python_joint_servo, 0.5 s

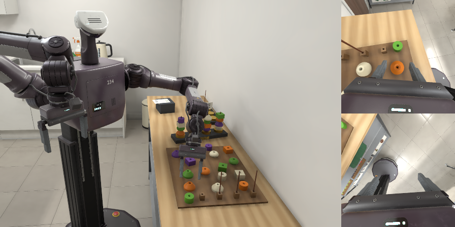R joints 10 137 19 129 -74 53 141, 331 -294 318, 0 0 -100, 0 -100 0, 110. L joints 71 52 -79 104 -53 -5 -105, 534 98 69, 29 -50 -82, -87 -50 0, 62. Torso joints 729. Base. Camera 993 -640 702, -57 73 -38, 78 62 3
right.servo_j([0.168, 2.392, 0.330, 2.253, -1.293, 0.923, 2.466])
right.gripper.move(0.110)
left.servo_j([1.232, 0.913, -1.387, 1.812, -0.930, -0.086, -1.840])
left.gripper.move(0.062)
torso.move(0.729)
base.move(0.000, 0.000, 0.000)

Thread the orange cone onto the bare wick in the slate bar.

right.servo_j([0.167, 2.393, 0.331, 2.252, -1.293, 0.923, 2.465])
left.servo_j([1.206, 0.907, -1.400, 1.792, -0.898, -0.095, -1.868])
